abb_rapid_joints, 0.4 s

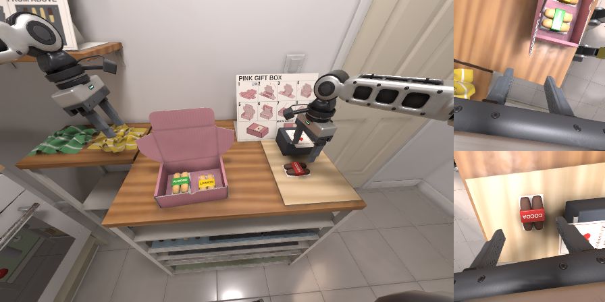R joints 101 62 -105 97 95 -84 -57, 454 -333 127, 0 0 -100, 100 2 0, 82. L joints 110 42 -104 74 115 -88 -60, 529 233 230, -1 -21 -98, -100 1 0, 50. Torso joints 444. Base. Head -10 42. Camera 122 -15 464, 73 -13 -67, -17 -98 0
T_ROB_R: MoveAbsJ [101.3,61.8,-105.3,96.8,94.6,-84.5,-57.2], vmax, fine, tool0;
T_ROB_R: g_MoveTo 82.0;
T_ROB_L: MoveAbsJ [109.5,41.8,-103.8,73.7,114.6,-87.6,-59.7], vmax, fine, tool0;
T_ROB_L: g_MoveTo 49.9;
Set_torso [444.1];
Set_base [0.0,0.0,0.0];
Set_head [-9.9,42.0];

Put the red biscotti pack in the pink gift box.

T_ROB_R: MoveAbsJ [100.8,62.6,-104.6,97.0,94.3,-83.7,-47.6], vmax, fine, tool0;
T_ROB_R: g_MoveTo 110.0;
